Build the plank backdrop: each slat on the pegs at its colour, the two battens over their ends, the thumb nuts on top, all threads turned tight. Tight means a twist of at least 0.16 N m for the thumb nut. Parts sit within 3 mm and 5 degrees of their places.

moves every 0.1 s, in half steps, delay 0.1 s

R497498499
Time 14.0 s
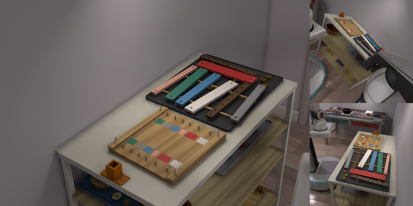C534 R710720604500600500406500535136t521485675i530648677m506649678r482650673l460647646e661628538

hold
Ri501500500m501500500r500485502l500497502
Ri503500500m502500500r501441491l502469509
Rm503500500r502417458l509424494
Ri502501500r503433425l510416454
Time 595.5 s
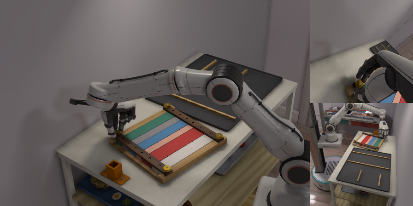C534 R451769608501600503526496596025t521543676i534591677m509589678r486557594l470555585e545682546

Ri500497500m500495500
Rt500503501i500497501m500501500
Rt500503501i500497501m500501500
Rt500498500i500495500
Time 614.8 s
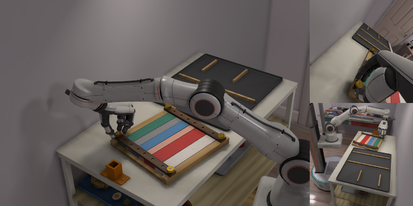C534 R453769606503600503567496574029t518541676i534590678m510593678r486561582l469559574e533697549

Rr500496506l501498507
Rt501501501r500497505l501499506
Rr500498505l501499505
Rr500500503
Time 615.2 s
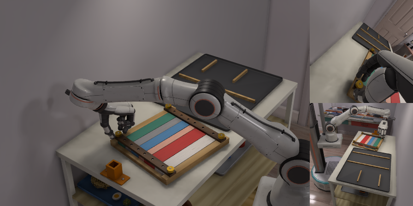C534 R453769606503600503567496574032t520539676i534593678m509593678r486557590l470556582e533697549

Rr500500503
R503496501
R504480498
R510462492
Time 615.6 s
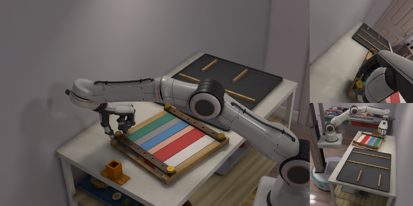C534 R453768606503600503567496574032t521540677i534593678m509593678r486557594l470556584e533697549

R527460472500496500500
R548470453500492500500
R559484439498488501500
R565492430498484501500
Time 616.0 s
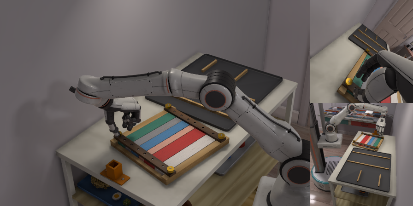C534 R460761599502600503564496577032t521540677i534593678m509593678r486557594l470556584e540687546

R567496427500484500500
R569498426499484498500
R571500426497486499500
R572498427497486499500
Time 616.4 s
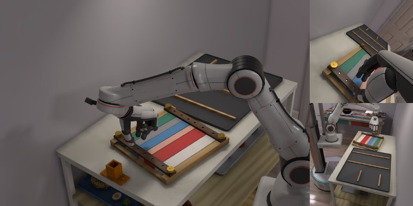C534 R474761583500600503553497585032t521540677i534593678m509593678r486557594l470556584e558671537

R572498427497486499500
R570498428497486499500
R568500429497482497500
R562502434497480497500
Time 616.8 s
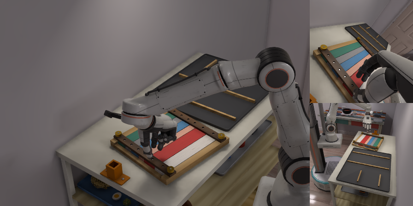C534 R490761566499600502543499590032t521540677i534593678m509593678r486557594l470556584e576662531

R553506444497486499500
R546510453497494499500
R530516468
R517520482
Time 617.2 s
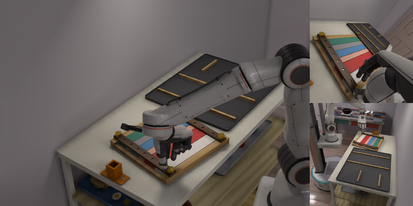C534 R501763554499600501535499594032t521540677i534593678m509593678r486557594l470556584e589659529

R507514495
hold
hold
R500506500501498497500
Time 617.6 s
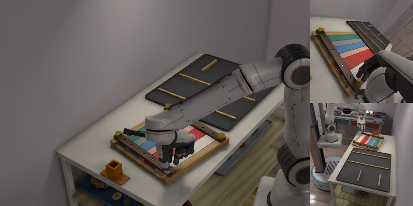C534 R502765553500600501535499594032t521540677i534593678m509593678r486557594l470556584e590659529

R499514498505498496500
R499514498
R500508500
R501504502
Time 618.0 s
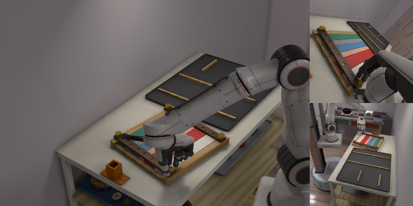C534 R502768552502600503534497594032t521540677i534593678m509593678r486557594l470556584e587659528

R501502502500500500500
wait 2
R503498501
hold
Rt500503500i500498500m500497500
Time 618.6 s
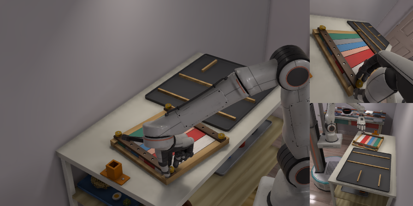C534 R502769553502600503534497594032t521540677i534593678m509593678r486557594l470556584e587659528

Rt500505500i500496500m500495500
Rt500505500m500495500
Rt500505500i500496500m500495500
Rt500505500i500496500m500495500
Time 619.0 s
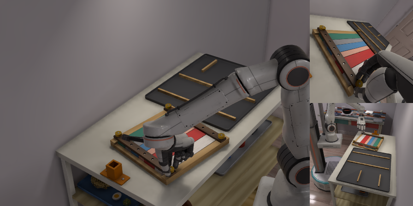C534 R502769553502600503534497594021t521546677i534589678m509588678r486557594l470556584e587659528

Rt500505500i500496500m500500499
Rt500500499i500496500m500501499
Rt500499499i500496500
Rt501509498i499498499m500496499r500500499
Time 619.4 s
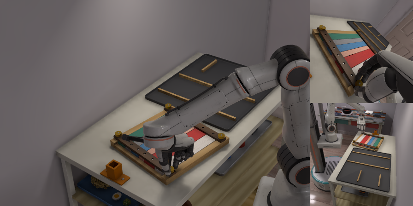C534 R502769553502600503534497594018t521547677i534585678m509588678r486557594l470556584e587659528

Rt502524493i498491497m500489496r500501497l500500497
Rt503530490i497488495m499486495r500500496l501500496
Rt503530489i498487495m499486494r500500496l501501496
Rt503533487i497485494m499485493r500500496l501501496
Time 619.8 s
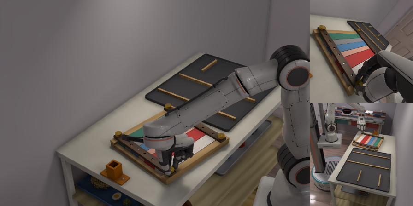C534 R502769552502600503534497594014t521550676i534584677m508586677r486557590l470556581e587659528

Rt504536485i497484494m500484493r500500496l501501497
Rt504538484i497483494m500483493r500501496l500501497
Rm499483492r500501496l500501497
Rm499483492r499501496l500501497
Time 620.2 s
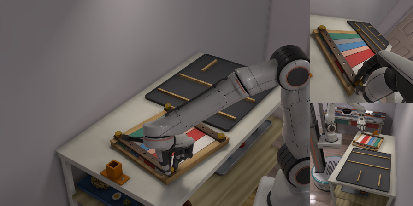C534 R502769552502600503534497594013t521551676i534584677m509586677r486558585l470557577e587659528

hold
Rr500501497l500501497
hold
Rr500502498l500501498
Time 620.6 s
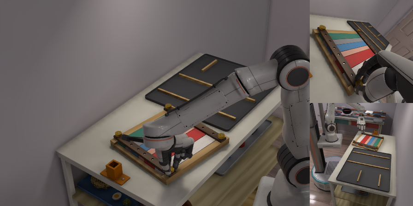C534 R502769552502600503534497594012t521551676i535583677m508585677r486559580l469559572e587659528

hold
R502496504
Rr499502499
hold
R502498504500506500500
R502498504500512500500
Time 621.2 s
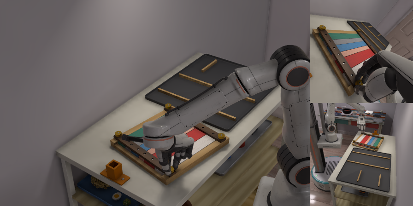C534 R502769552502600503535497594012t521551676i535583677m508585677r486561579l469559572e587659528

R502498504500520500500
R502498504500526500500
R501498502500530500500
R503498501500528500500
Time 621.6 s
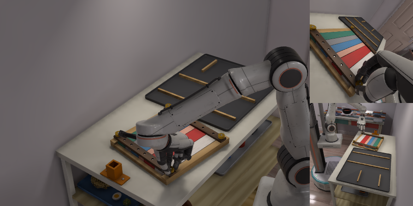C534 R501769552502600502549497587012t519551676i535582677m508586677r485561579l469559572e582660528

R503498503500524500500
R503498503500518500500t509537484i496485494
hold
hold
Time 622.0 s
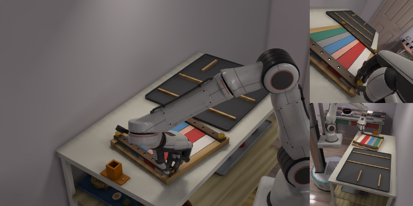C534 R501769553503600502562497578012t516551676i535582677m508587677r485561579l469559572e577662528

Rt509529489i497489496m500486494
Rt503510497i499496499m500495498
Rt500499500i500501500m500501500
Rt500499500i500501500
Rt500499500i500502500m500502500
Rt500499500i500502500m500502500
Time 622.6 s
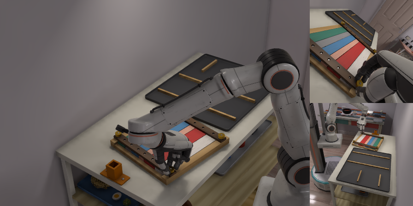C534 R501769553503600502562497578017t516548676i535584678m509589678r485561579l469559572e577662528

R502498499t501494500i500506500m500506500r500499502l500499502
Rt504490500i500509500m500506500
Rt504493500i499509500m500503500r500497508l500499506
Rt503497500i499504500m500499500r500498505l502496506
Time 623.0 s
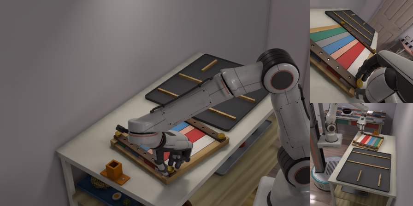C534 R502768553503600502562496578033t519539676i535593677m509595678r486559583l468558575e577662528

Rt502500500i499500500r501496506l502498508
Rr500497505
Rl500501504
Rr500500503l500500502
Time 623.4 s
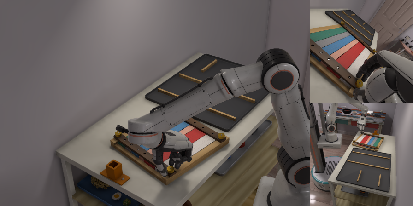C534 R501768553503600502562496578033t521539676i534593677m509593678r486555590l470556582e577662528

Rr500501502l500499502
R503496501t500496500i500504500m500504500
R503478501t500491500i500510500m500510500r500501502
R503458501t500487500i500513500m500513500
R503444501r500501501
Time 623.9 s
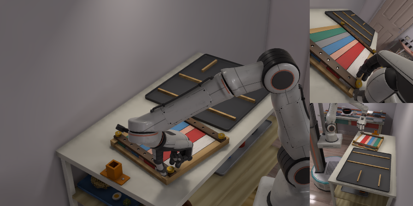C534 R502767553503600502562496578041t521535676i534598677m509598678r486556593l469555585e578662528

R503440501
R508436499
R518438497
R537436491
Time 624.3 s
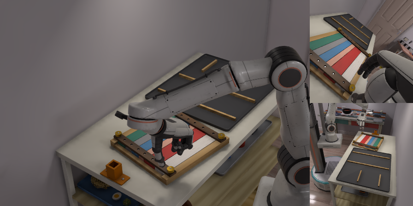C534 R502754553502600502562497578060t521526676i534607678m509607678r486557594l469555585e583660529

R553438487
R559440487
R556446488
R544460491
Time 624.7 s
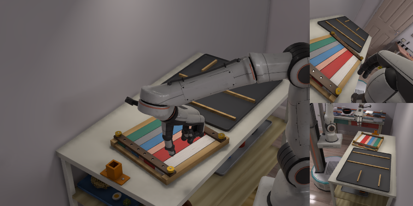C534 R512740550502600502562497578060t521526676i534607678m509607678r486557594l469555585e596658529

R530474494
R514486498
R504496500
hold
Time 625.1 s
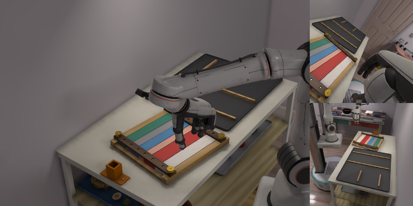C534 R519733549502600503562497578060t521526676i534607678m509607678r486557594l469555585e603658530

hold
hold
hold
hold
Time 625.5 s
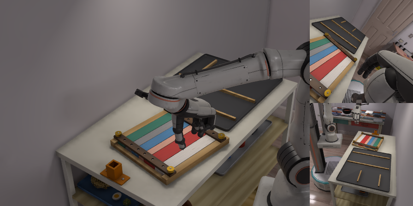C534 R519733549503600503562496578060t521526676i534607678m509607678r486557594l469555585e603658530

hold
hold
hold
hold
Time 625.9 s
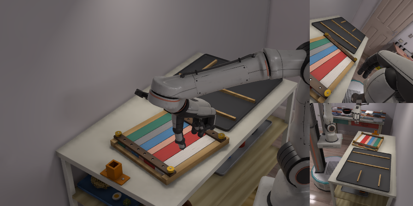C534 R519733549503600503562496578060t521526676i534607678m509607678r486557594l469555585e603658530

hold
hold
hold
hold
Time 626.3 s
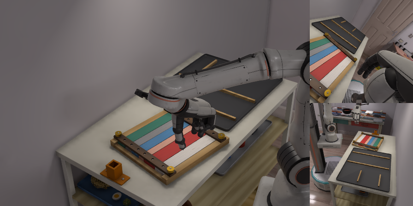C534 R519733549503600503562496578060t521526676i534607678m509607678r486557594l469555585e603658530

done
